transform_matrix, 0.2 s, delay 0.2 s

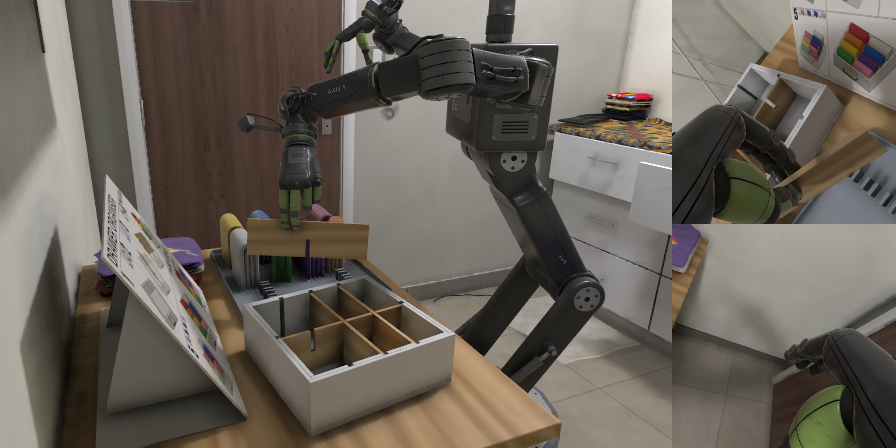R 363 -187 425, 0 0 -100, 100 0 0, 96, tips 15 -12 123, 21 106 124, 4 106 125, -13 107 122, -28 104 102. L 522 384 177, -1 0 -100, -4 -100 0, 1, tips 15 -38 124, 23 -54 125, 7 -54 125, -10 -42 56, -22 -41 51. Base. Camera 507 1311 488, -7 -94 -32, -100 7 0
right matrix: 0.000 1.000 -0.002 0.363 1.000 0.000 0.000 -0.187 0.000 -0.002 -1.000 0.425; gripper: 0.096; thumb: 0.015 -0.012 0.123; index: 0.021 0.106 0.124; middle: 0.004 0.106 0.125; ring: -0.013 0.107 0.122; little: -0.028 0.104 0.102
left matrix: 0.999 -0.042 -0.012 0.522 -0.042 -0.999 0.000 0.384 -0.012 0.000 -1.000 0.177; gripper: 0.001; thumb: 0.015 -0.038 0.124; index: 0.023 -0.054 0.125; middle: 0.007 -0.054 0.125; ring: -0.010 -0.042 0.056; little: -0.022 -0.041 0.051
base: 0.000 0.000 0.000

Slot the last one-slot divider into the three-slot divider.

right matrix: 0.000 1.000 -0.001 0.364 1.000 0.000 0.000 -0.188 0.000 -0.001 -1.000 0.425
left matrix: 0.946 -0.323 -0.015 0.517 -0.323 -0.946 0.002 0.438 -0.015 0.003 -1.000 0.179; gripper: 0.000; thumb: 0.017 -0.054 0.118; index: 0.023 -0.048 0.123; middle: 0.005 -0.048 0.122
